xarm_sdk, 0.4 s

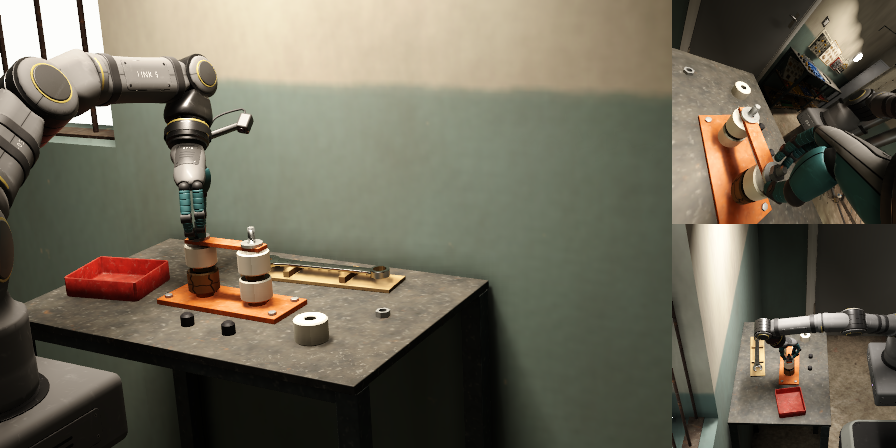R 505 46 906, 0 0 -100, -89 -46 0, 26, tips 13 20 105, 20 59 106, 5 59 105. Base. Camera -610 -860 1319, 82 50 -28, 51 -86 -6
arm.set_servo_cartesian([505.2, 45.7, 906.3, 179.9, -0.2, -62.5])
arm.set_gripper_position(273)
arm.move_thumb(12.5, 20.3, 104.6)
arm.move_index(20.0, 58.8, 105.6)
arm.move_middle(5.4, 58.7, 105.1)
base.move(0.0, 0.0, 0.0)

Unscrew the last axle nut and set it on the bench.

arm.set_servo_cartesian([505.0, 45.6, 906.7, 180.0, -0.1, -62.6])
arm.set_gripper_position(149)
arm.move_thumb(12.5, 26.2, 104.6)
arm.move_index(20.0, 52.6, 105.6)
arm.move_middle(5.4, 50.1, 105.1)
base.move(-0.1, 0.0, 0.0)
